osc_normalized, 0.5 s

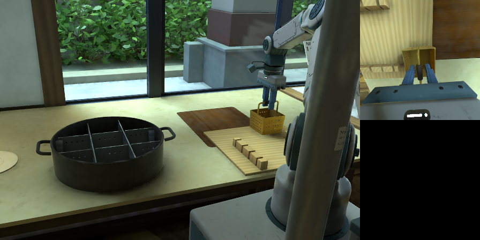R 606 -314 112, 0 0 -100, 100 -3 0, 28. Camera -374 491 535, 84 -38 -37, -40 -91 2

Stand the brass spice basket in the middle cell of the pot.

[0.000, 0.003, 0.147, 0.000, 0.000, 0.000, 1.00]
